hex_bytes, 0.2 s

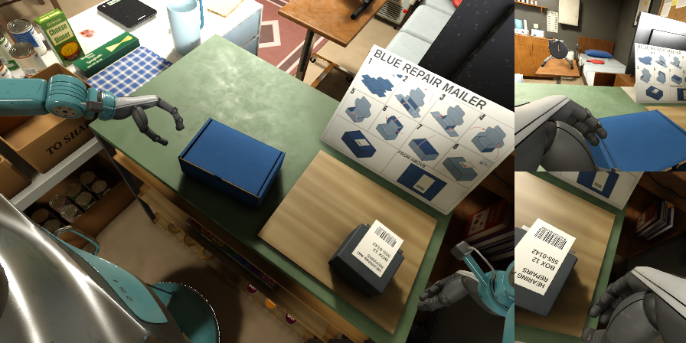R 385 582 57, -49 83 -28, 71 56 42, 16, tips 16 32 123, 21 62 125, 4 65 125. L -161 581 435, 66 64 -39, -51 0 -86, 43, tips 15 -18 124, 21 -75 125, 4 -76 125. Base. Camera 720, 8 86 50, 100 -9 0

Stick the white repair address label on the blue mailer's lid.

800800800800800800C627F47B581E80083D80D80080780D8008008008008008008DE800800800800800800800800800800800800
